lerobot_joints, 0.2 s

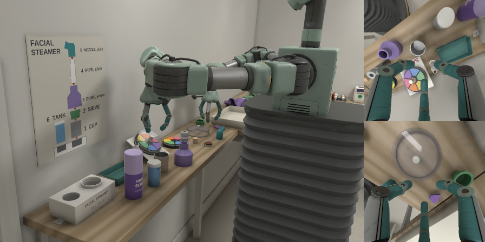R joints 94 49 -109 103 -118 88 -75, 488 -274 78, 1 0 -100, 24 -97 0, 58, tips 0 -37 147, 32 19 146, -32 19 147. L joints 89 50 -85 105 -128 116 108, 487 269 169, 0 0 -100, -3 100 0, 48, tips 0 32 146, 28 -16 146, -27 -16 146. Torso joints 364. Base. Camera -87 1177 502, 43 -86 -28, -89 -46 4
{"right_j1.pos": 93.6, "right_j2.pos": 48.8, "right_j3.pos": -108.7, "right_j4.pos": 103.4, "right_j5.pos": -117.6, "right_j6.pos": 87.6, "right_j7.pos": -75.1, "right_grip.pos": 41, "right_thumb_x.pos": 0.0, "right_thumb_y.pos": -37.2, "right_thumb_z.pos": 146.6, "right_index_x.pos": 31.7, "right_index_y.pos": 18.6, "right_index_z.pos": 146.4, "right_middle_x.pos": -31.8, "right_middle_y.pos": 18.5, "right_middle_z.pos": 146.7, "left_j1.pos": 89.1, "left_j2.pos": 50.0, "left_j3.pos": -84.9, "left_j4.pos": 104.6, "left_j5.pos": -128.2, "left_j6.pos": 115.8, "left_j7.pos": 107.6, "left_grip.pos": 34, "left_thumb_x.pos": 0.0, "left_thumb_y.pos": 31.8, "left_thumb_z.pos": 146.2, "left_index_x.pos": 27.7, "left_index_y.pos": -16.2, "left_index_z.pos": 146.3, "left_middle_x.pos": -27.4, "left_middle_y.pos": -16.3, "left_middle_z.pos": 146.4, "t1.pos": 364.2, "forward.pos": 0.0, "left.pos": 0.0, "turn_left.pos": 0.0}

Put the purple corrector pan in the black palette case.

{"right_j1.pos": 94.1, "right_j2.pos": 56.2, "right_j3.pos": -110.8, "right_j4.pos": 103.7, "right_j5.pos": -117.1, "right_j6.pos": 86.2, "right_j7.pos": -84.8, "right_grip.pos": 41, "right_thumb_x.pos": 0.0, "right_thumb_y.pos": -36.9, "right_thumb_z.pos": 147.0, "right_index_x.pos": 31.8, "right_index_y.pos": 18.8, "right_index_z.pos": 146.4, "right_middle_x.pos": -32.0, "right_middle_y.pos": 18.2, "right_middle_z.pos": 146.6, "left_j1.pos": 89.1, "left_j2.pos": 49.9, "left_j3.pos": -85.0, "left_j4.pos": 104.5, "left_j5.pos": -128.2, "left_j6.pos": 115.8, "left_j7.pos": 107.6, "left_grip.pos": 34, "left_thumb_x.pos": 0.0, "left_thumb_y.pos": 31.9, "left_thumb_z.pos": 146.2, "left_index_x.pos": 27.8, "left_index_y.pos": -16.3, "left_index_z.pos": 146.2, "left_middle_x.pos": -26.8, "left_middle_y.pos": -15.6, "left_middle_z.pos": 146.8, "t1.pos": 364.1, "forward.pos": -0.1, "left.pos": 0.1, "turn_left.pos": 0.0}
